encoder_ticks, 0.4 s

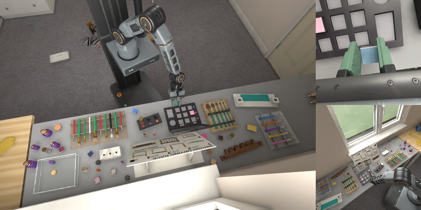R joints -18 42 111 -81 22 -67, 547 89 857, 47 -24 -85, -34 -94 8, 29. Torso joints 530. Base. Camera 880 -259 1804, -37 23 -90, 52 86 1
1838,2530,3309,1126,2302,1285,29,530,0,0,2048

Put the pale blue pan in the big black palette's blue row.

1773,2615,3131,1430,2324,1041,27,530,0,0,2048
